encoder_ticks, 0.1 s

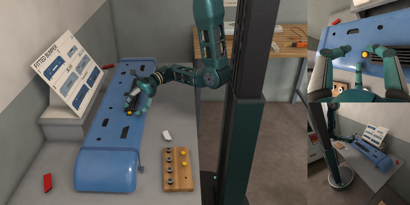R joints 45 -22 104 86 -88 59, 372 11 165, 69 32 -65, -29 -70 -66, 54, tips 0 -30 153, 26 15 153, -39 22 154. Torso joints 836. Base. Camera 169 988 845, 8 -82 -56, -100 -6 -6
2560,1796,3228,3026,1045,2715,54,0,-30,153,26,15,153,-39,22,154,836,0,0,2048

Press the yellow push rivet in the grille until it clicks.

2503,1810,3307,2938,1097,2758,46,0,-30,153,26,16,153,-28,16,153,837,0,0,2048
